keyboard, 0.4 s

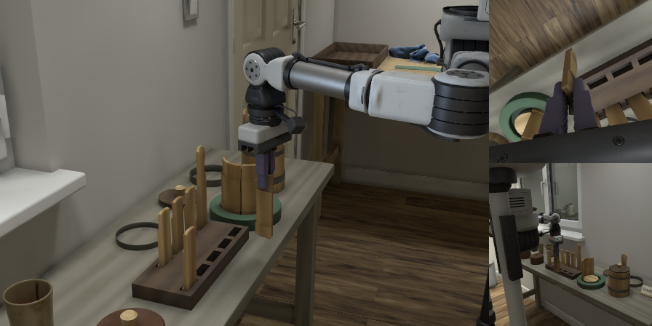R 41 439 1076, 1 100 0, -62 1 -78, 8. Base. Camera 613, 0 35 94, 100 0 0

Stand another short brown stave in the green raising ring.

> d17 w58 q32 x8
